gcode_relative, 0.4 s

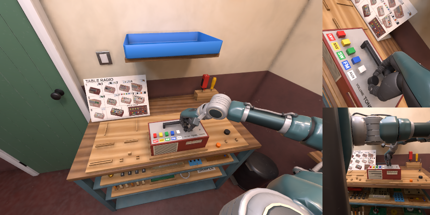R 406 -359 169, 0 1 -100, 99 16 0, 10, tips 15 29 124, 16 63 125, 7 45 63, -10 43 56, -22 42 51. Base. Head -31 40. Camera 124 -49 636, 66 -39 -64, -51 -86 0

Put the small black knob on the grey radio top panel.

G91 G1 X-0.7 Y0.3 Z-9.6 A0.3 B-0.6 C-0.5 S0.0
M100 (thumb) 0.7 1.0 -0.3
